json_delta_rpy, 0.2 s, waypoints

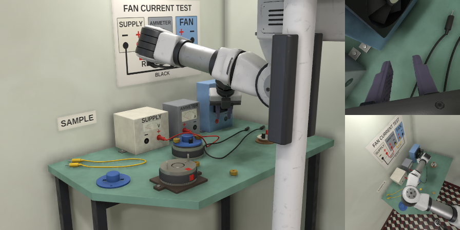R 744 -318 83, 41 -32 -85, -63 -78 -1, 30. Base. Camera -249 675 435, 77 -59 -24, -61 -79 -3

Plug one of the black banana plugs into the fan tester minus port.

{"arm": {"position": {"x": -6.6, "y": -31.1, "z": -1.1}, "rotation": {"roll": -1.1, "pitch": -1.0, "yaw": -9.5}}, "base": {"forward": 0.2, "left": 0.0, "turn_left": 0.0}}
